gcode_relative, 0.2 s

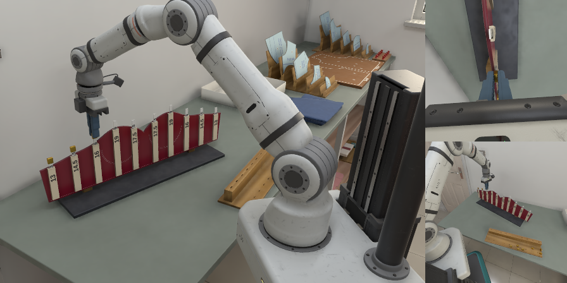R 493 -476 212, 0 0 -100, -46 89 0, 6. Base. Camera 461 682 768, -25 -85 -46, -97 26 4

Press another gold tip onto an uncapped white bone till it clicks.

G91 G1 X-0.1 Y-0.7 Z-9.6 A0.0 B0.0 C0.0 S0.3
